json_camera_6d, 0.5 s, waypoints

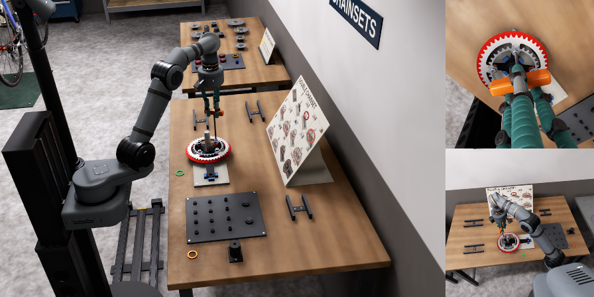R -38 -148 1772, 5 82 57, 99 -12 9, 27. Base. Camera 1070, -5 -82 -57
{"arm": {"position": [-0.038, -0.148, 1.772], "rotation": [-0.143, -0.558, 0.817, 0.989, -0.120, 0.091], "gripper": 0.027}, "base": [0.000, 0.000, 0.000]}

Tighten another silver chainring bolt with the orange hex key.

{"arm": {"position": [-0.042, -0.149, 1.774], "rotation": [0.711, -0.428, 0.558, 0.702, 0.380, -0.603], "gripper": 0.000}, "base": [0.000, 0.000, 0.000]}
